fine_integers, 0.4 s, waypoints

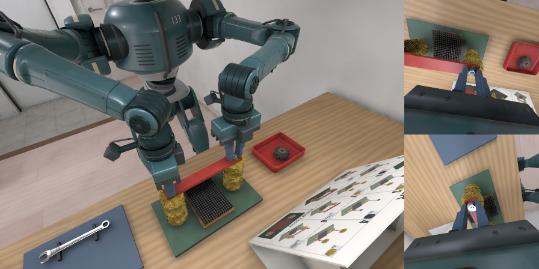R 515 -162 169, 1 -1 -100, -99 13 -2, 19. L 504 28 168, 0 0 -100, -1 100 0, 19. Base. Camera 804 -205 571, -68 32 -66, 48 88 -6
51490,-16176,16889,-20669,23576,-239,1935,50408,2829,16831,127,-31397,-72,1934,0,0,0

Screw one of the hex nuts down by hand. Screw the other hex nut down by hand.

51382,-16108,16862,-28815,12522,-195,1935,50404,2829,16843,13535,-28405,-21,1934,-11,5,2
